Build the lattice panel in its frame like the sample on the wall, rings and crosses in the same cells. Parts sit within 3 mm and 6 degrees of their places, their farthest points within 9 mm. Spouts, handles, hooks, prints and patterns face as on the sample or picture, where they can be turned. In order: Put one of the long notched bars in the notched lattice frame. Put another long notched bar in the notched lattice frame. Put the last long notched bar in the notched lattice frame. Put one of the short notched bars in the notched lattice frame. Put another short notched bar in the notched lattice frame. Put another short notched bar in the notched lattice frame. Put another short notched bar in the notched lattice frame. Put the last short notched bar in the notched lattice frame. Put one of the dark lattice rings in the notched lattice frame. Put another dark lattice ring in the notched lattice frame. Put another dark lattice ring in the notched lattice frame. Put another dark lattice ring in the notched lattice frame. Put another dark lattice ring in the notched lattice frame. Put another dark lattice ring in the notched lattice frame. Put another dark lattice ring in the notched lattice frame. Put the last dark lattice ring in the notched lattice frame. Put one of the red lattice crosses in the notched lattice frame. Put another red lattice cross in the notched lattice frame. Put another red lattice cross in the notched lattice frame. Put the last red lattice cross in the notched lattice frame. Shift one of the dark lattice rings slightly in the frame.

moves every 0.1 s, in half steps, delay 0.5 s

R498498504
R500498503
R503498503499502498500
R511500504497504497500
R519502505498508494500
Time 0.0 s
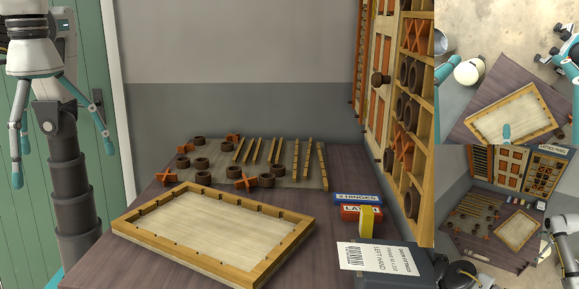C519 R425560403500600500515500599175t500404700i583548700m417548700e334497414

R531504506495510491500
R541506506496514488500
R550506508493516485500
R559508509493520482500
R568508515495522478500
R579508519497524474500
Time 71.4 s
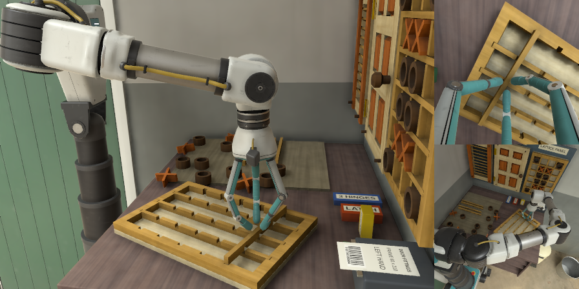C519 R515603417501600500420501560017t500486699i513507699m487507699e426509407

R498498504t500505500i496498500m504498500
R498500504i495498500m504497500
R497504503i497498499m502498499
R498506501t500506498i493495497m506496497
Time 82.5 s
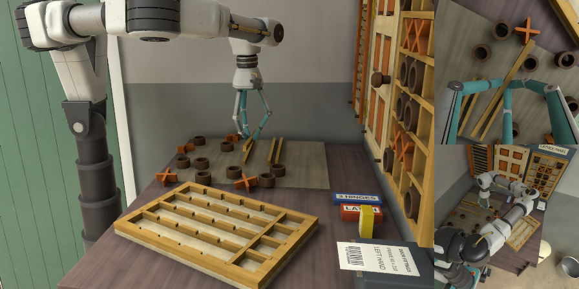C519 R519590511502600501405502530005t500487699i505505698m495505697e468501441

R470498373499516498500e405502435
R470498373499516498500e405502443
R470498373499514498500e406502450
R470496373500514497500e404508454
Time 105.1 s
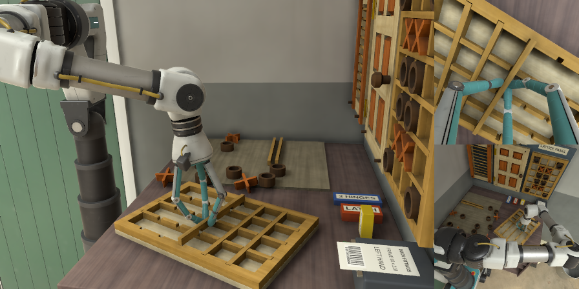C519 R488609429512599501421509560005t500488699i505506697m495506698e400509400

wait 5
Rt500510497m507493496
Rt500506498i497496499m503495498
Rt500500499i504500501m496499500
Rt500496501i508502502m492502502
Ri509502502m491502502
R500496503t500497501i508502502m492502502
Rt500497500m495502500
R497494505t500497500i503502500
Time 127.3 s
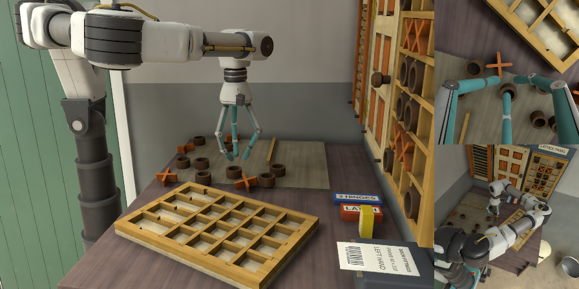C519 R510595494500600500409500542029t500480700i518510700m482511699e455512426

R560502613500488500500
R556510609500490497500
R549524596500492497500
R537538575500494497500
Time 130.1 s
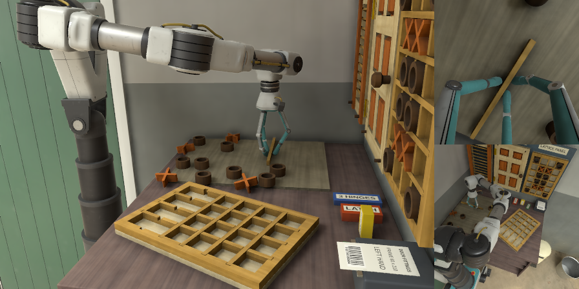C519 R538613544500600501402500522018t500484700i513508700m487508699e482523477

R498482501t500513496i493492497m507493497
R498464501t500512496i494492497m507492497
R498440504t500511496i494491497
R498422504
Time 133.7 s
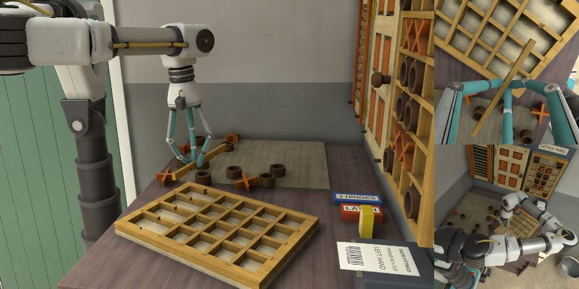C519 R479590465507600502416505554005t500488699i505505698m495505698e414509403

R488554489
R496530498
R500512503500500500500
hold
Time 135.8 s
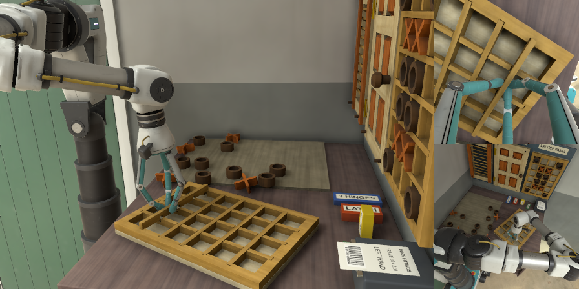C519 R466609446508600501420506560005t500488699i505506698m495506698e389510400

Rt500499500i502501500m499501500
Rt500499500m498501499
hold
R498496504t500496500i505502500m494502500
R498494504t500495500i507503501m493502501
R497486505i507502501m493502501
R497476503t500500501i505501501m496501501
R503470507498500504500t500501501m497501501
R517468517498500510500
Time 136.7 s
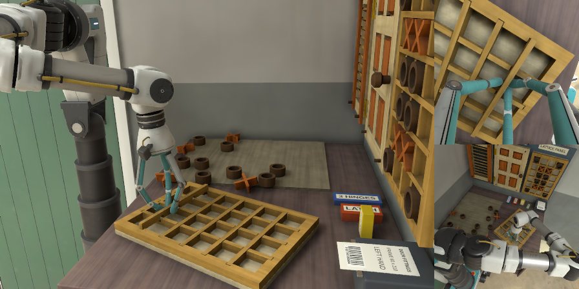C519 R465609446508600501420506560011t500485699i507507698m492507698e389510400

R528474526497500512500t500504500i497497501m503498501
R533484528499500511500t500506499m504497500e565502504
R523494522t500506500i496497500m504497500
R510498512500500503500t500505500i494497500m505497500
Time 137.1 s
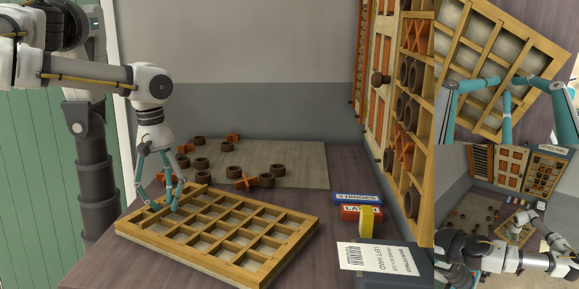C519 R465607447508600501420505560023t500481699i515509699m485509699e388510400

R501498507t500504501m505497500
Rt500505500i495497500m505497500
Rt500506500i495497500m505497500
Rt500506500i495497500m505497500
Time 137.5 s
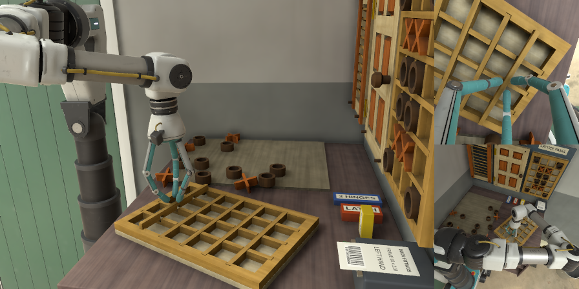C519 R470603450501600500420501560016t500486699i513507700m487508700e397511400

R498500501t500502499i498499499m502499499
R498506501t500506498i492495497m507496497
R498510501498500501500t500507498m508496497
R498512501
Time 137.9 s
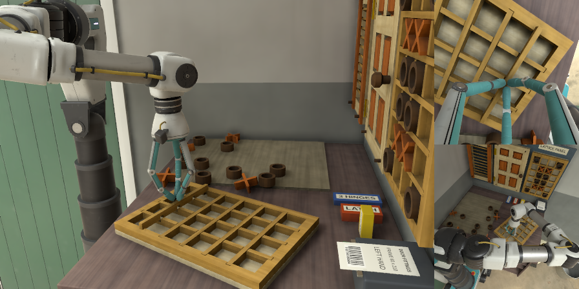C519 R470603451500600500420500560003t500492700i507504700m493504700e400511401

R498510501t500506498
R498512501
R498514501
R497514503
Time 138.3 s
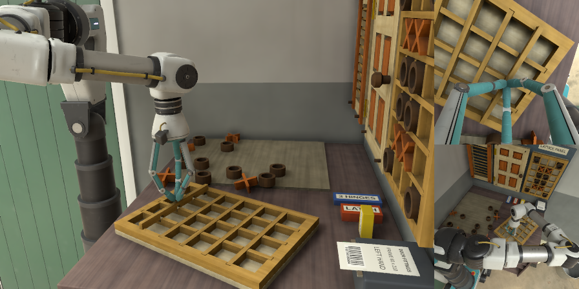C519 R470604451500600500420500560000t500495700i505503700m495503700e400511401

R497512503
R498516504
R500518503i493497497m507496497
R500516503
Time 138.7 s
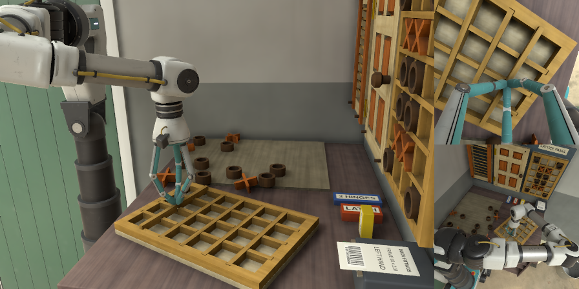C519 R470606451500600500420500560000t500495700i505503700m495503700e401511401

R497518503t500505498
R497522503t500510496i486492495m513492495
R497526503t500517492i477487489m522487489
R498530501t500519491i475486488m524486488
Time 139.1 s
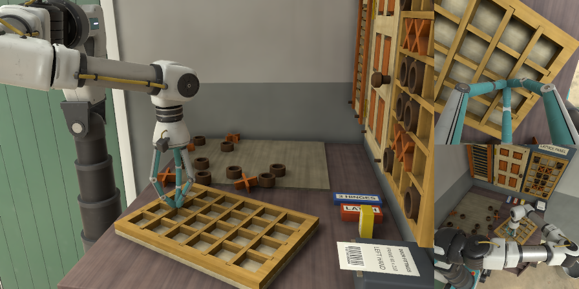C519 R470608451500600500420500560000t500495700i505502700m495503700e402512401

R500534500t500514494i481490493m517490493
R499538498t500521491i473486488m525485488
R502500499500500500500
R499500498
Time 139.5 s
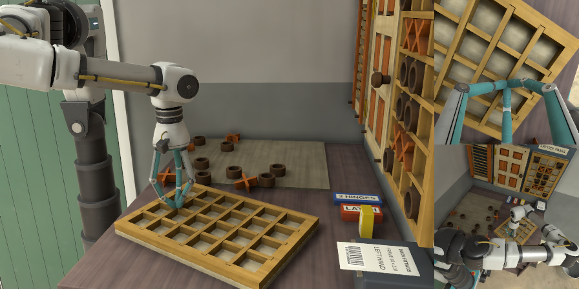C519 R470609451500600500420500560000t500495699i505502698m496503698e402512401

Rt500522491i473486488
hold
hold
hold
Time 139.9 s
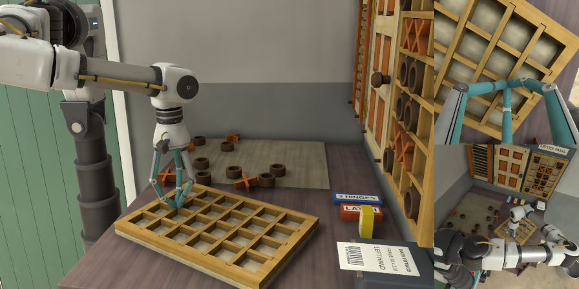C519 R471609452501600500420501560000t500496698i505501697m497502697e402512401

R496486501
R495468504t500520492m524484488
R496440524t500507496i486493493m512492493
R496424549500502500500t500484500i509506499m489505499
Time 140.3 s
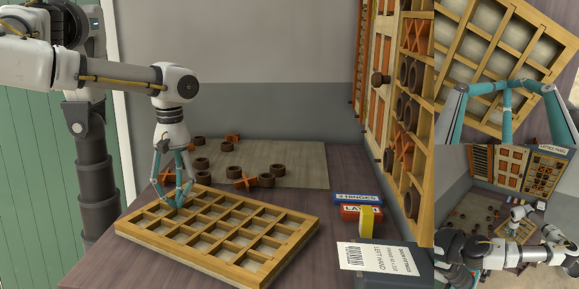C519 R471609451500600500420500559000t500496698i504502698m497503698e402512401

R495434583500506500500t500470501i525516501m473514501
R495454612498508501500i527518502m473516502
R493476629498510501500t500482500i519512501e597502522
R494490636501510502500t500494500i507504500m494504500
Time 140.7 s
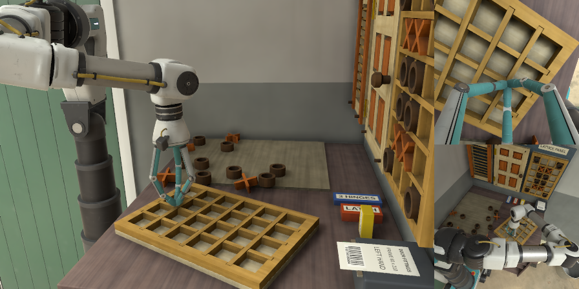C519 R471606451500600500420500560000t500496699i505502699m497503699e401512401

R492496637501512502500t500498500i501500500
R491498636501512502500
R491498636500512500500
R494500636500512500500t500501500i499499500m500499500e620516570
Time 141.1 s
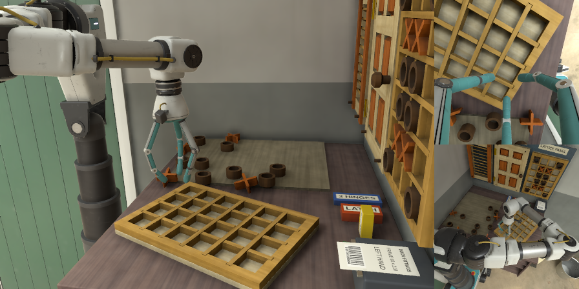C519 R470596466500600499422501562053t500467699i528517700m472517700e408511402

R494500636500512500500
R492502634500512500500
R493510626502510499500
R492518612502508499500
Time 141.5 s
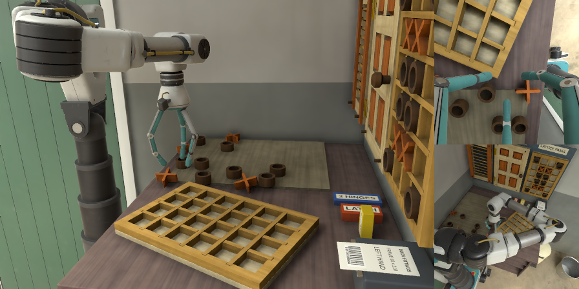C519 R469595490499600499427500568060t500464699i531519700m469518700e430513409

R493528580
R496532549
R498526522
hold
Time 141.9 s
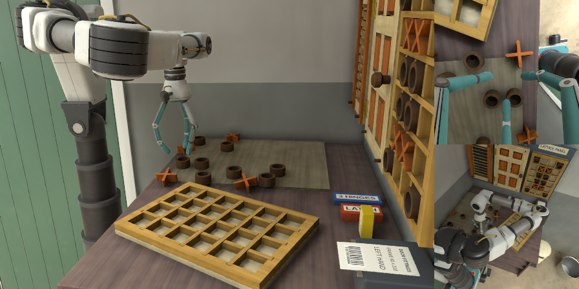C519 R468595514500600499432501573059t500464699i531518700m469518700e454516425

hold
hold
R497508503e495502494
R497520503500502500500e495504494
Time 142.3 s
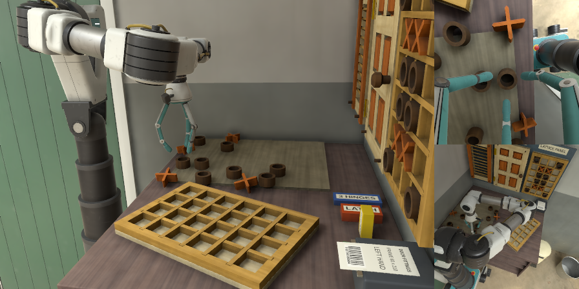C519 R468601527500600499434500575059t500464699i531518700m469518700e466522439

R498530504
R500532503
R500528503
R498524501
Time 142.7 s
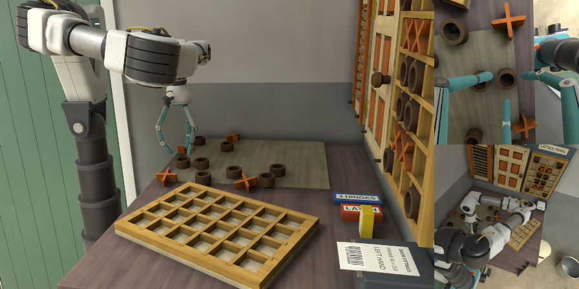C519 R468602527500600500434500575059t500464699i531518700m469518700e466523440

R497514503
hold
hold
Rt500502500i497498500m503499500
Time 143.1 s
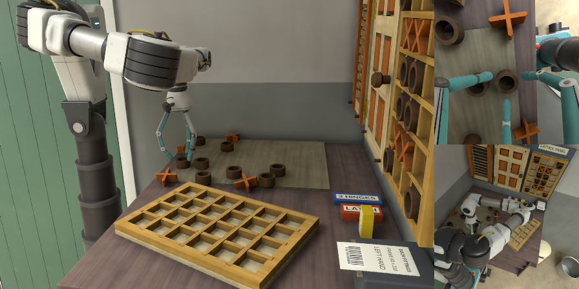C519 R468607528500600500434500575059t500464699i531518700m469518700e466524440

Rt500508500i492495500m508496500
Rt500501500i498498499m502499500
Rt500506499i493495498m507496498
Rt500502500i498499500m502499500
Rt500504500i497498500m504498500
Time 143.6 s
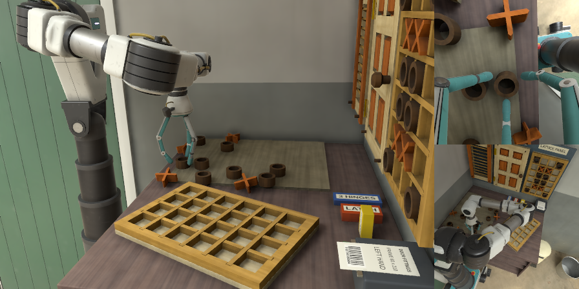C519 R467610528500600500434500575059t500464699i531518700m469518700e465526440

Rt500500501i500500501m500500501
Rt500504499i494496498m506497498
Rt500508498i488494497m511493497
Rt500510497i487493496m513492496
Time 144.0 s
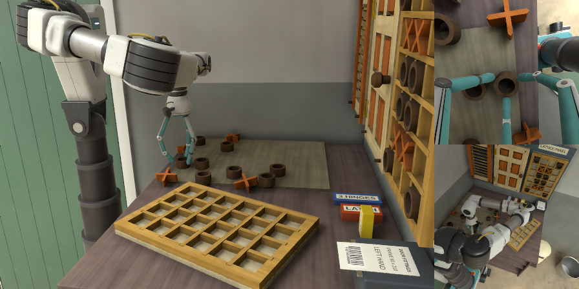C519 R467610528500600500434500575044t500470699i524513699m475514699e465526440

R498496501
R498482501
R498462501
R501432494
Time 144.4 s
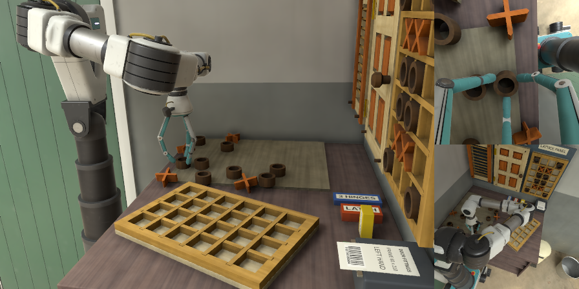C519 R467610528500600500434500575042t500472699i523513699m477514699e465526440

R505410481
R514410448
R521426414501498502500
R528452388e406458399
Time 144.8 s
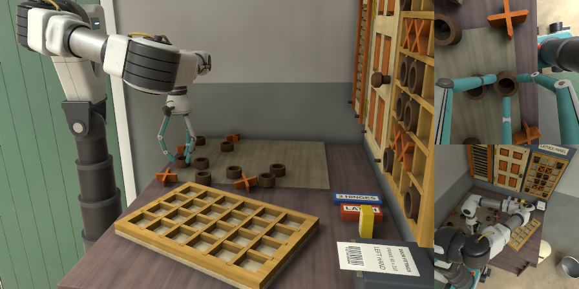C519 R468608527500600500434500575040t500473699i522513699m477513699e465526440

R531474375
R533490371
R533496371
R533498371497498500500
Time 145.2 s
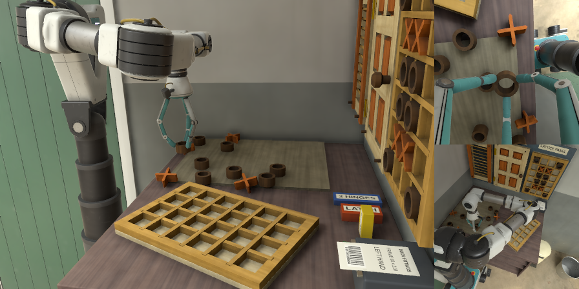C519 R469595524500600500434500575040t500473699i522513699m477513699e463519436

R533498371
R533498371499498498500
R536498372
R534498370500498500500e419490470
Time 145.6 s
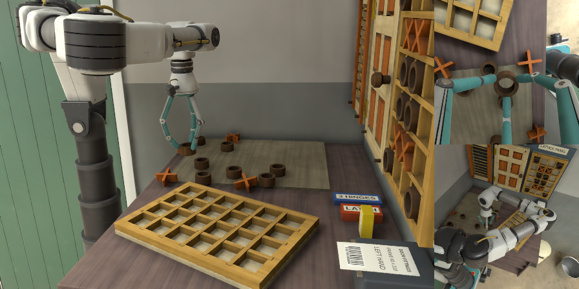C519 R475589499499600501434499575040t500473699i522513699m477513699e446513418

R534498373e433488477
R534498373e442488482
R533498371
R533502371
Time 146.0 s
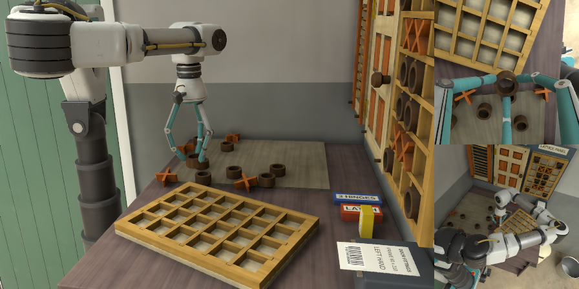C519 R481589476499600501433499574040t500473699i522513699m477513699e428512408

R532510374499498498500
R529530389
R523548407
R513554443
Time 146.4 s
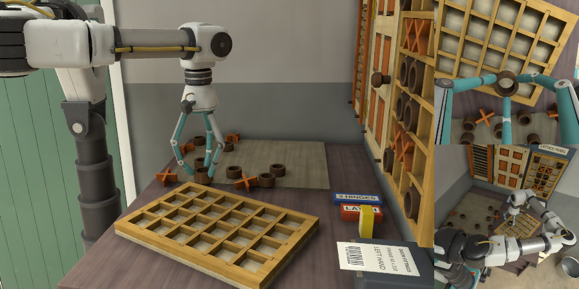C519 R488590452499600501432498573040t500473699i522513699m477513699e415510403

R506550472
R501530494
hold
R498500501
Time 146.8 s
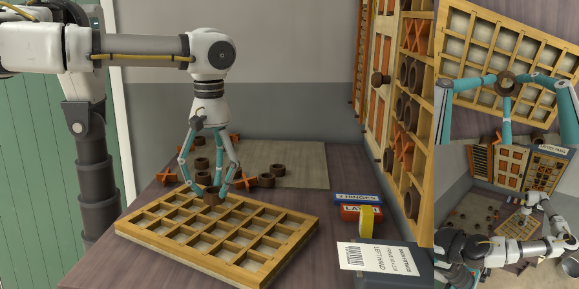C519 R493593430499600502432498573040t500473699i522513699m477513699e410510402

hold
hold
R498498504
R498500504497500500500
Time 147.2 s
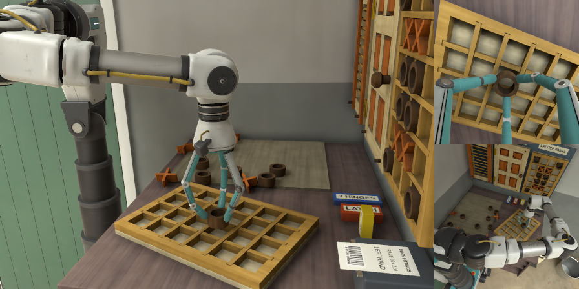C519 R495601424499600501431498573040t500473699i522513699m477513699e410512402

R498504504i488492496m513494496
R498508504
R497510503
R497510503
R497510503i487493496m511493497
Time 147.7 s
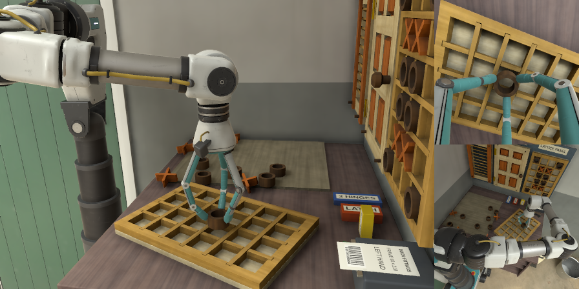C519 R495602424499600501432499573040t500473699i522513699m477513699e410512402

R498512504
R500512503
R498510501
R498510501
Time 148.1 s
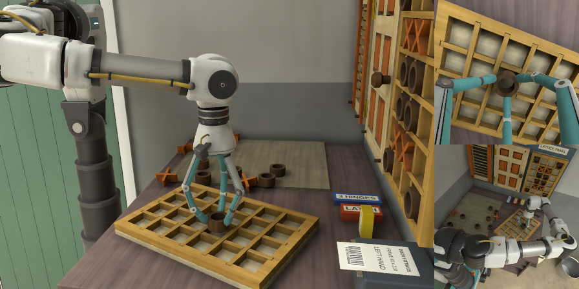C519 R495603424499600500431500573040t500473699i523512699m478514699e410513402

R497510503
R498510504
R500510503
R498510501
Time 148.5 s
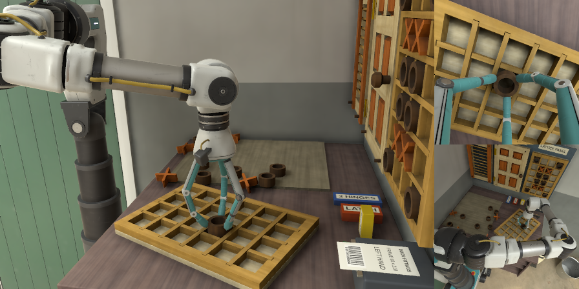C519 R495606424499600500431500573040t500473699i522512699m478514699e411513403

R498512501
R497496503
hold
hold
